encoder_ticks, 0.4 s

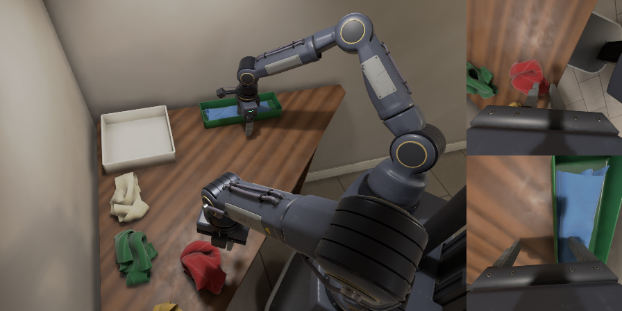R joints 14 54 19 75 -43 59 -23, 577 -236 34, 0 -1 -100, 71 -71 1, 100. L joints 3 16 4 117 -28 50 -55, 382 234 132, 0 -1 -100, -97 -26 1, 22. Torso joints 461. Base. Camera 223 521 889, 28 -55 -78, -86 -50 4
2209,2659,2263,2903,1564,2722,1784,100,2080,2233,2095,3382,1735,2622,1417,22,461,0,0,2048

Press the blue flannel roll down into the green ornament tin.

2214,2668,2265,2883,1568,2732,1769,100,2080,2233,2095,3382,1735,2623,1417,22,461,0,0,2048
